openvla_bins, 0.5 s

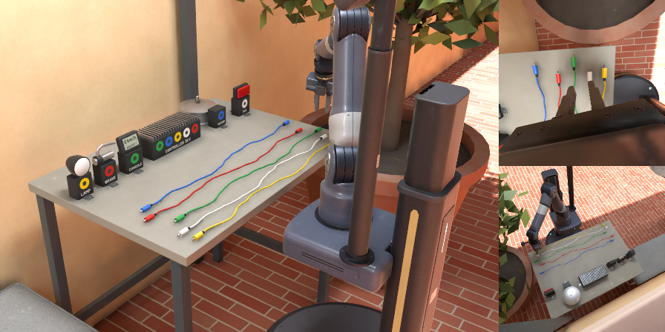R 250 -202 2039, 1 76 65, 92 24 -30, 26. Base. Camera 886, 1 -89 -46

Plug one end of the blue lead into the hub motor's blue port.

62 99 176 171 92 83 61 128 128 128
